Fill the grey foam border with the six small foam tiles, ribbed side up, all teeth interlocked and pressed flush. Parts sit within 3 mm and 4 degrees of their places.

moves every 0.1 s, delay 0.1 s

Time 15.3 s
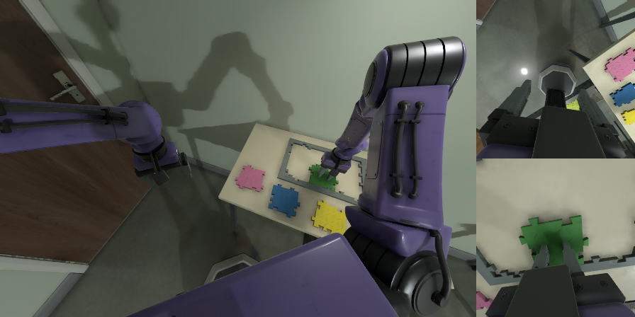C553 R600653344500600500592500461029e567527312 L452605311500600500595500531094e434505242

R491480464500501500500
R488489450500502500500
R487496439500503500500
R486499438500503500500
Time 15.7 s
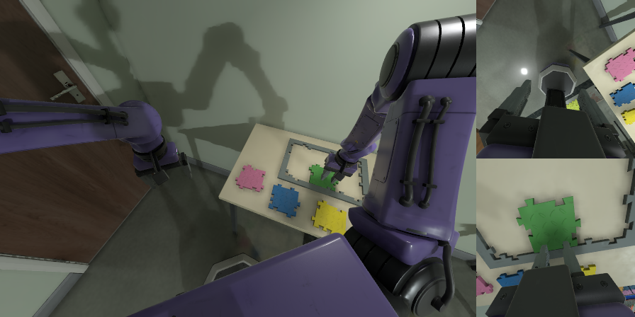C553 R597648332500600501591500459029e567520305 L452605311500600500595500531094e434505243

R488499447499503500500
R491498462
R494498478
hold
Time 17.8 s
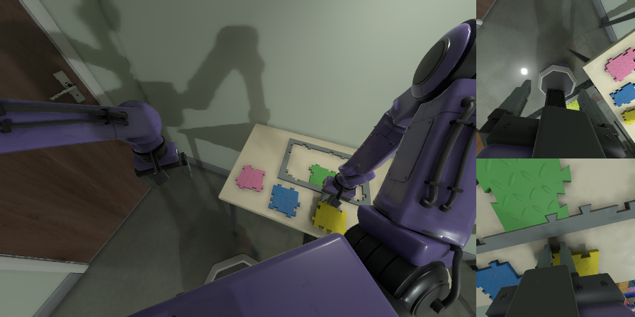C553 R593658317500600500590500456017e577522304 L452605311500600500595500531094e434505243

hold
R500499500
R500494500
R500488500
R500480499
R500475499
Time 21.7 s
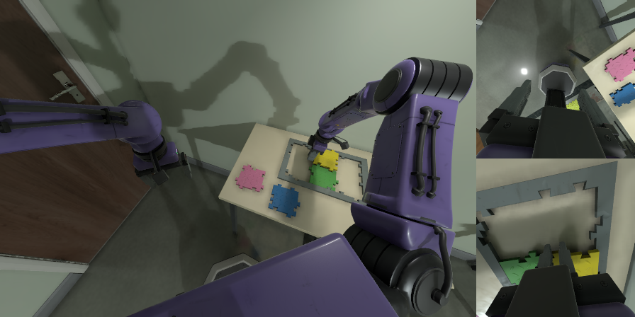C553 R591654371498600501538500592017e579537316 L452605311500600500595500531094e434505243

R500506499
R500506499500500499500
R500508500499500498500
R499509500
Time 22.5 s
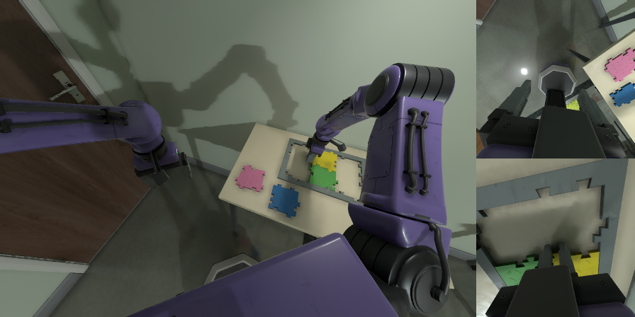C553 R591658370500600500538500592017e577539318 L452605311500600500595500531094e434505243

hold
hold
R500500500500500500515
R500500500500500500509
hold
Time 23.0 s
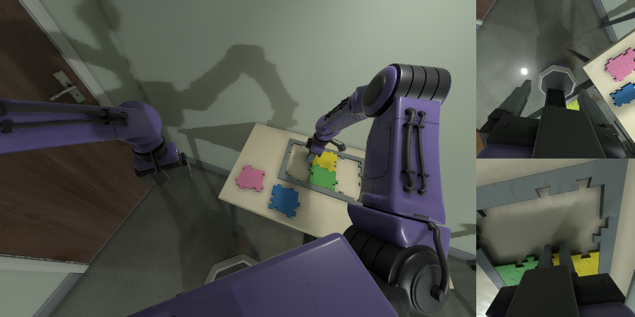C553 R591658370500600500538500592018e576539318 L452606311500600500595500531094e434505243

hold
R500496500
R500488500
R510484499
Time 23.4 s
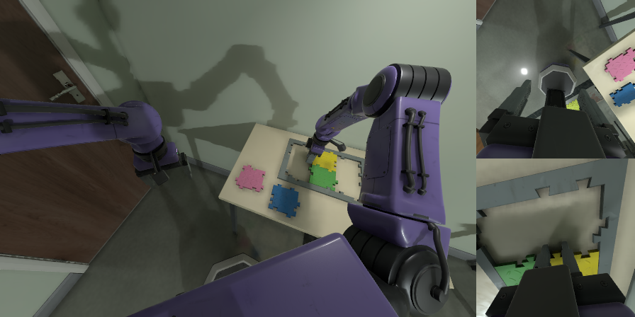C553 R591657370500600500538500592026e576539318 L452606311500600500595500531094e434505243

R528484499
R546490498
R559497498
R554504498
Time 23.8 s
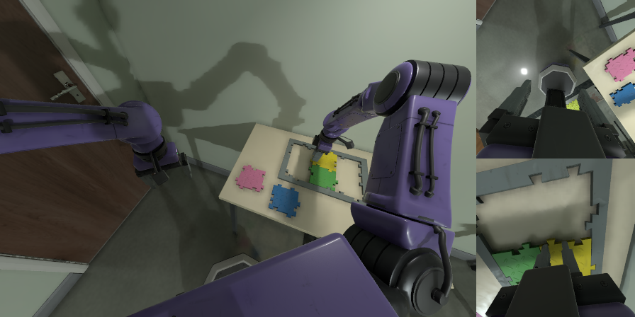C553 R599653370500600500538500592026e580537316 L453606311500600500595500531094e434505243

R537509498
R519511499
R506511500
R501509500
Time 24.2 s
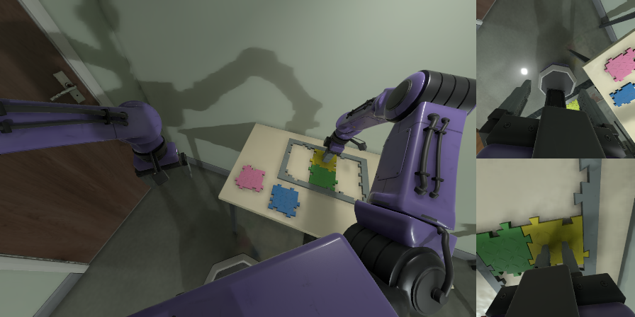C553 R610656370500600500538500592026e587541315 L452605311500600500595500531094e434505243

hold
hold
hold
hold
R501492499500500500532
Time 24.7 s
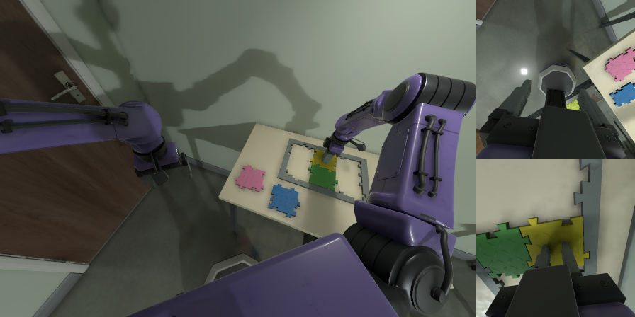C553 R611657370500600500538500592025e588543316 L452606311500600500595500531094e434505243

R502481498500501500500
R507474491500506500500
R513472480500513500500
R525480460500524500500
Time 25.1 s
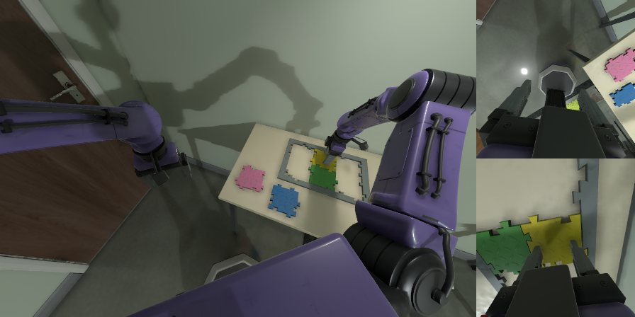C553 R611653369500600500539500592057e588539313 L452606311500600500595500531094e434505242

R536489443500535500500e506474478
R545496430500543500500e510477476
R549499424499547500500
R550499422499548500500
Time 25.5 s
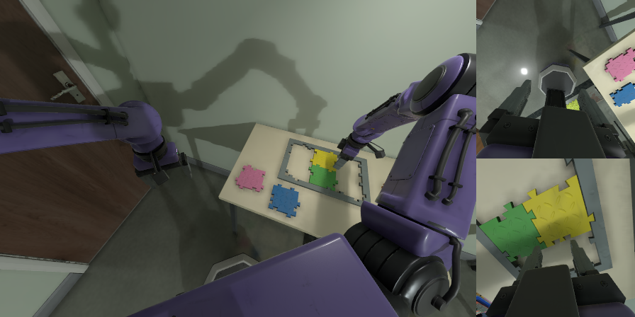C553 R622648353500600501569500573057e591530305 L452605311500600500595500531094e434505243

R550500421499548500500
R550500420500548500500
R550501420500549500500
R550500420500549500500
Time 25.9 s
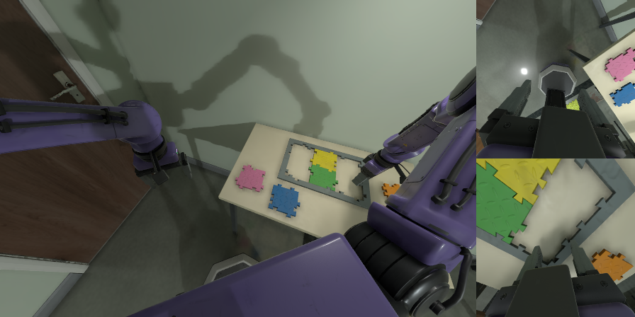C553 R637648330500600500595500531057e597526297 L452605311500600500595500531094e434505243

R549501420499548500500e518503485
R548500422499547500500e514508494
R546499426499545500500e514512499
R538498441500536499500e511512502
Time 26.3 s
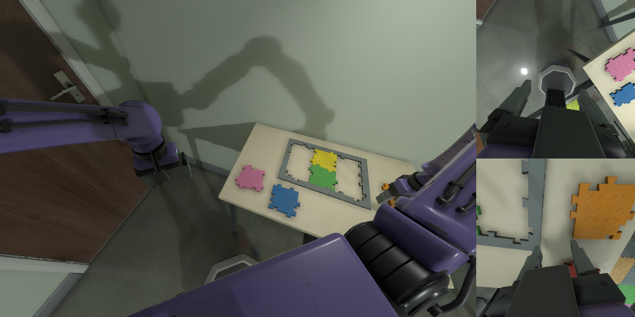C553 R652648306499600500598501481057e602528294 L452605311500600500595500531094e434505243

R528497458500526499500e508511503
R516498476500515499500e503507504
R508498488
hold
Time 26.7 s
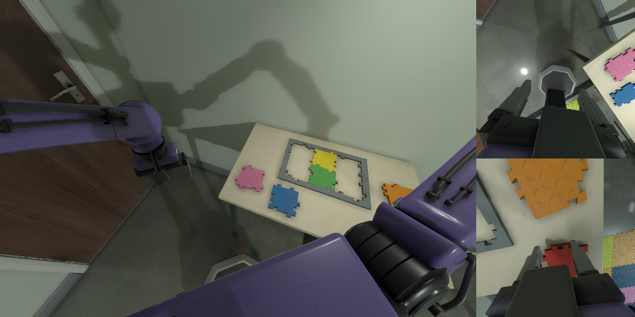C553 R660648293500600500589500454057e604530294 L452605311500600500595500531094e434505243

hold
R500500499
hold
R500501500
R499508499
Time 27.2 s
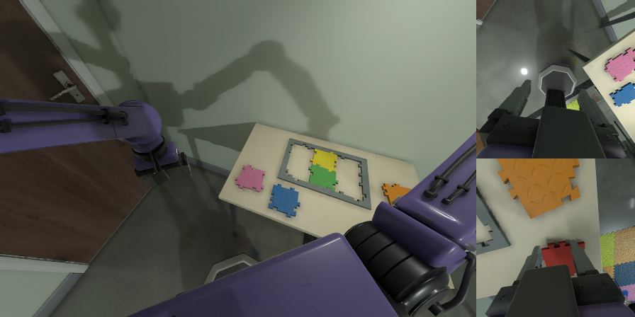C553 R661648292500600500588500453057e604530294 L452605311500600500595500531094e434505243

R499515499
R499521498
R500523499
R500521499
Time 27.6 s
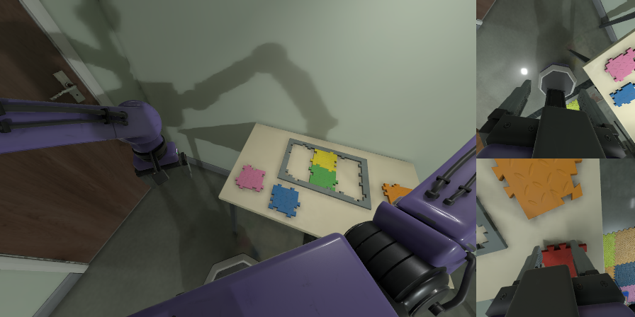C553 R660653292500600500588500453057e607533294 L452605311500600500595500531094e434505243

R500517499
R500512499
R500509500
hold
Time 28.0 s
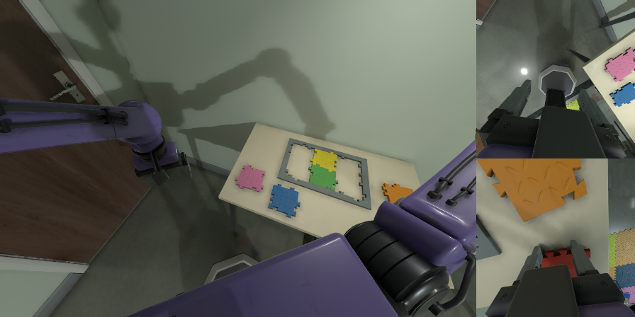C553 R661657292500600500588500453057e609536294 L452605311500600500595500531094e434505243

hold
hold
R499500500500500500460
R499500500500500500460
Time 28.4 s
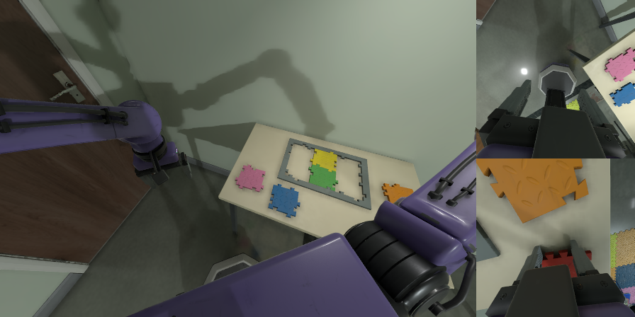C553 R661658292500600500588500453057e609536294 L452605311500600500595500531094e434505243

R499500500500500500460
R500500500500500500490
R500499499500500500490
R500494499500500500490
R500487499
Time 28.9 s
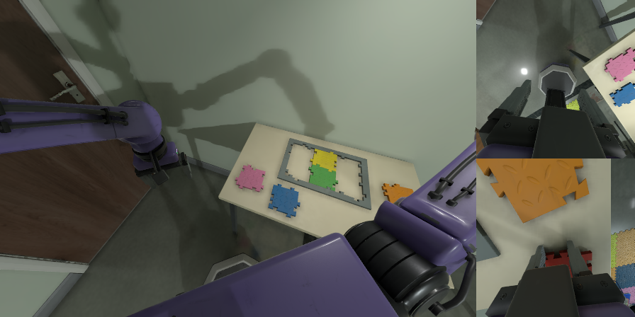C553 R660658292500600500588500453045e609536294 L452605311500600500595500531094e434505243

R500479500
R500474500
R500479500
R500486500
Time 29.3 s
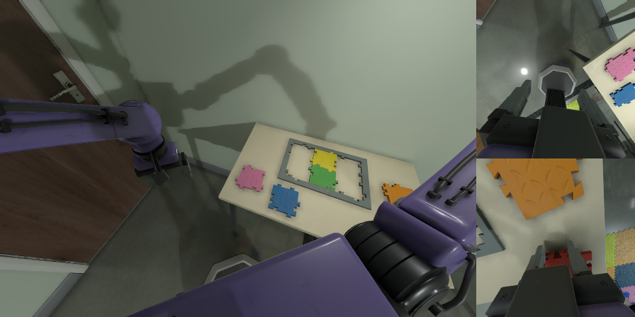C553 R661651292500600500588500453045e606532294 L452605311500600500595500531094e434505243

hold
hold
hold
hold
R495500508500495500500
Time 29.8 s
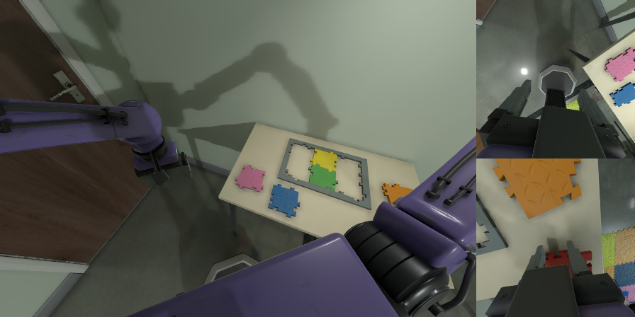C553 R660650292500600500588500453045e605531294 L452605311500600500595500531094e434505243

R488501519500488500500
R478502537500476500500
R469502553500465500500
R462501564501457500500e478494516
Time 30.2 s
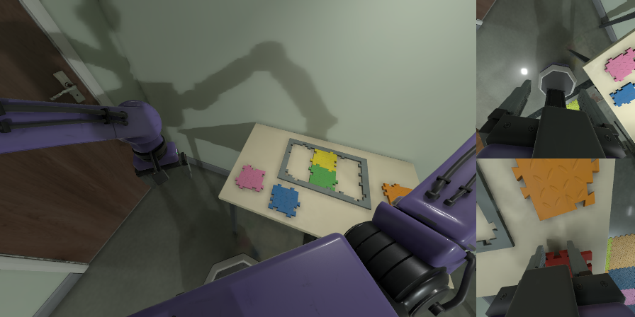C553 R657650298500600500594500466045e604531295 L452605311500600500595500531094e434505243

R458500570501453500500
R457500572501452500500
R456500572501452500500
R456500572502452501500
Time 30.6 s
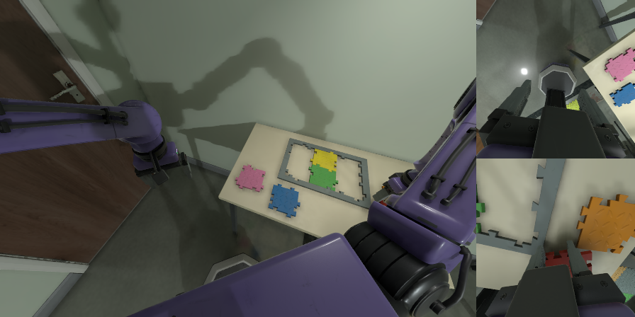C553 R643651321500600501598500519045e596529301 L452605311500600500595500531094e434505243

R456499572502452501500
R456499572502452501500
R456499572501452501500e485511520
R457499571501453501500e486514521
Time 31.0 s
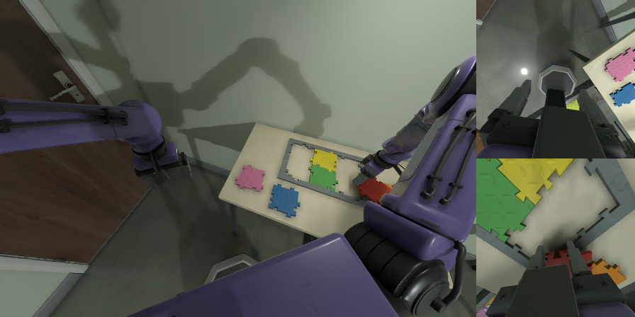C553 R630650343498600502577500564045e591531306 L452605311500600500595500531094e434505243

R459500567501455501500e487516520
R466502554501464501500
R476504539501474501500
R486506522501485501500
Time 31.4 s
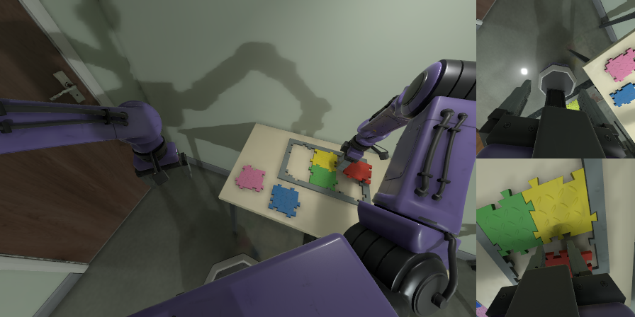C553 R620651360497600501545501589045e588536311 L452605311500600500595500531094e434505242

R494508511
R498507504
hold
hold
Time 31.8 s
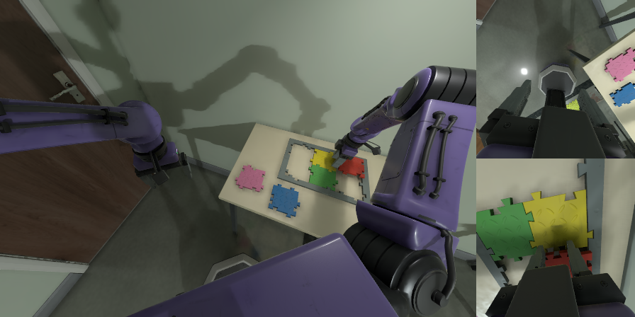C553 R618653363496600501539500592045e588538313 L452605311500600500595500531094e434505243

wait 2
R498501499
R498502499500499500500
R498503499
R499503499
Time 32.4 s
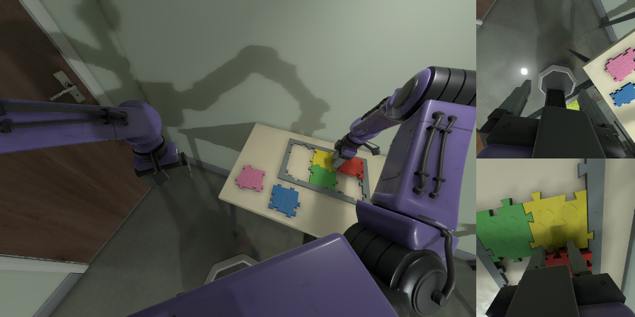C553 R618654363496600501539500592045e588538313 L452605311500600500595500531094e434505243

R499504499
R499504500
R500505500
R500506500
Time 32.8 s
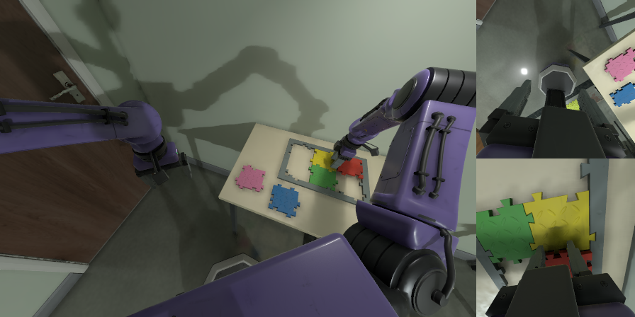C553 R617655363496600501538500592045e589539313 L452605311500600500595500531094e434505243

R500505500501500500500
R500504500501500501500
R500502500501500502500
hold
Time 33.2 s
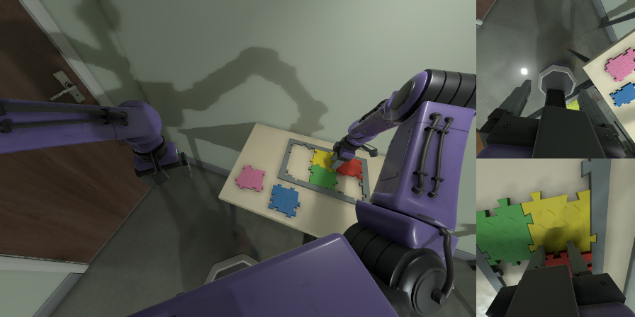C553 R617656363496600502538499592045e589540313 L452605311500600500595500531094e434505243

hold
hold
hold
R500500500500500500514
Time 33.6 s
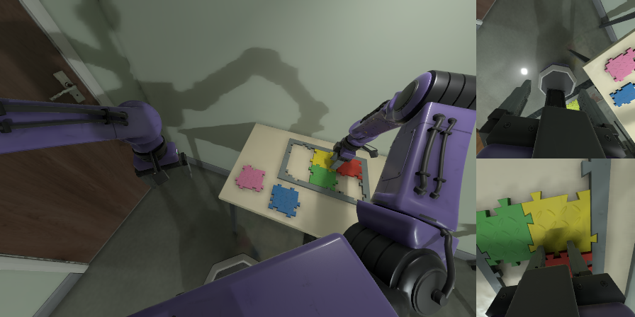C553 R617656363494600502538500592045e590540313 L452605311500600500595500531094e434505243

R500500500500500500509
hold
hold
hold
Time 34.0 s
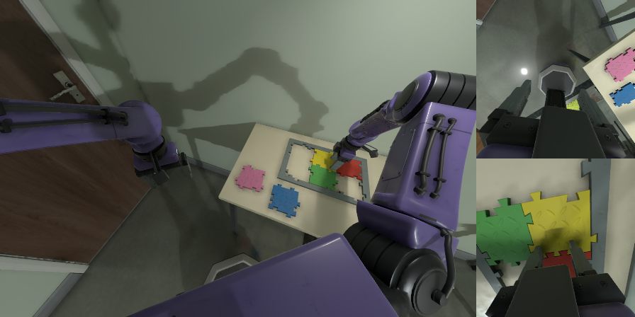C553 R617656363494600502538500592053e590540313 L452605311500600500595500531094e434505243

hold
R500498500
R500493500
R509490498500500499500
R526489495499500497500
R543493491499500496500
R554498489498500495500
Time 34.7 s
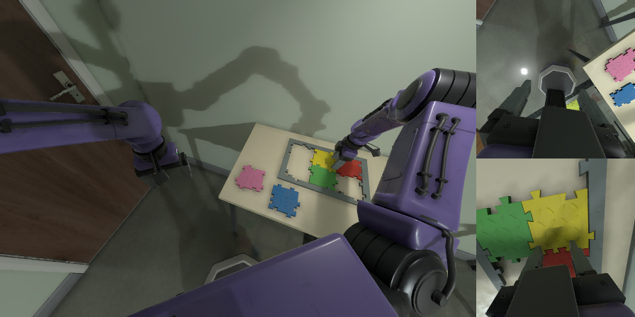C553 R619654363495600502538500593054e591539312 L452605311500600500595500531094e434505243

R550504490
R534509493499500497500
R518511496
R506511498
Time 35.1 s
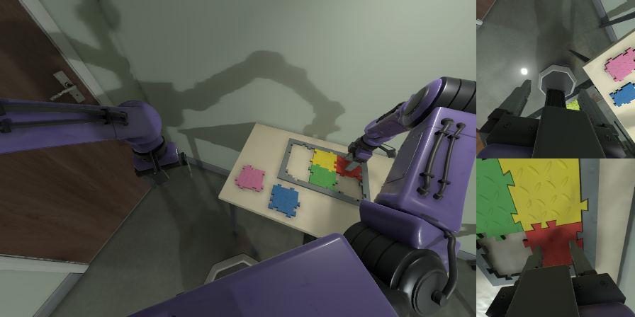C553 R634655360499600501538500593054e596544311 L452605311500600500595500531094e433505243

R501509499
R500506500
hold
hold
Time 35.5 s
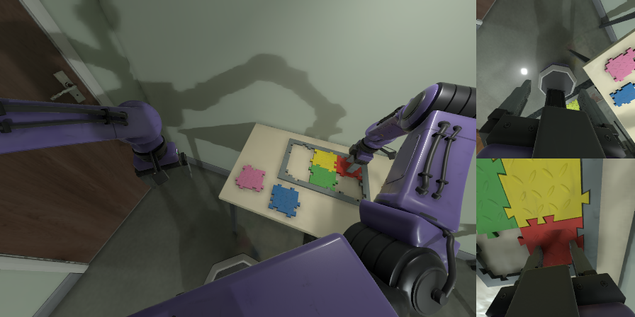C553 R636657360500600500538499593053e597545312 L453605311500600500595500531094e434505243

hold
R500492500500500500504
R501481499
R505474494
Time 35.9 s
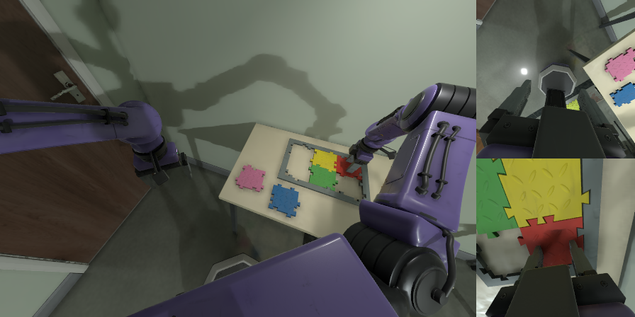C553 R636656359500600500538500593057e597544311 L452605311500600500595500531094e434505243

R511472485500499500500e499479488
R521480470500497500500
R531489458500495500500
R539496449500494500500
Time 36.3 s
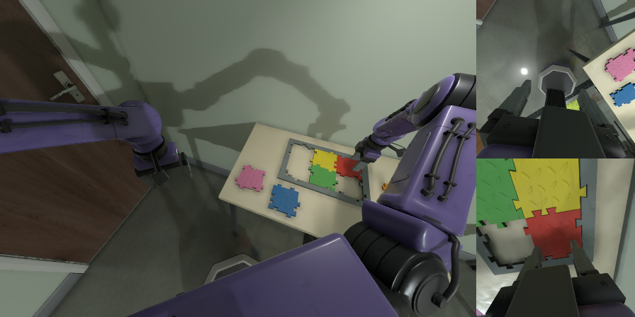C553 R639649355500600500537500593057e598538306 L453605311500600500595500531094e434505243

R542500445500494500500
R542500445500494500500
R539500447499495500500
R531499457499495500500
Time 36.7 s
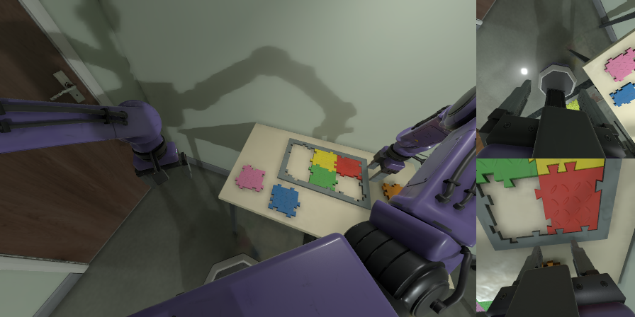C553 R651648339500600501531499595057e605535298 L452605311500600500595500531094e434505243

R522498468
R513499481
hold
hold
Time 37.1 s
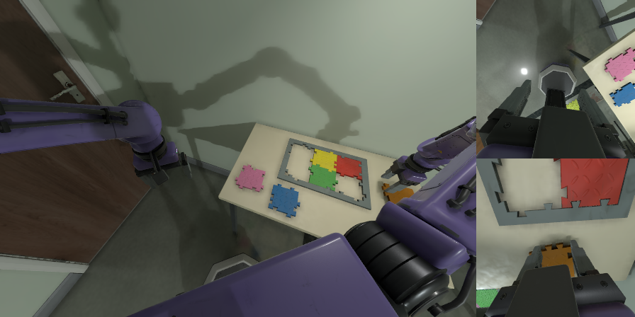C553 R658648329500600500527500596057e608535294 L452605311500600500595500531094e434505243

hold
hold
R500507499
R500514499
R499521498
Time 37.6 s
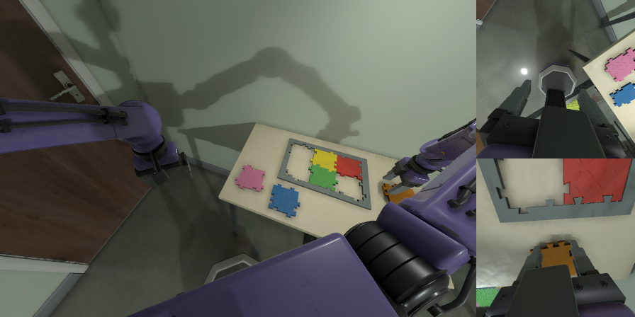C553 R659648329500600500527500596057e609535294 L452605311500600500595500531094e434505243

R499523499
R499521499
R500517499
R500512499
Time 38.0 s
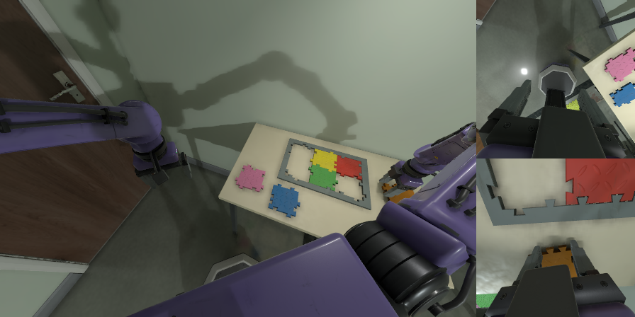C553 R658655328500600500527500596057e611540295 L452605311500600500595500531094e434505243

R500508500
hold
hold
R500501500
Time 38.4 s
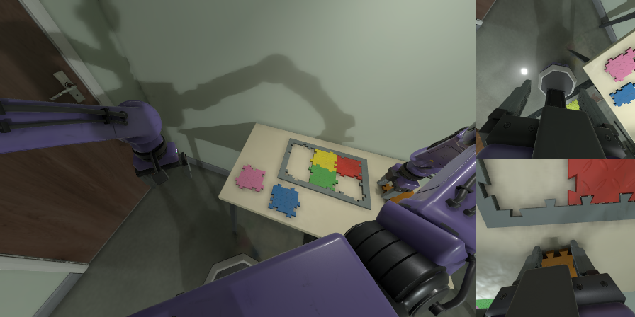C553 R659658328500600500527500596057e612541295 L452605311500600500595500531094e434505243

R500500500500500500460
R500500500500500500460
R500500500500500500460
R500500500500500500490
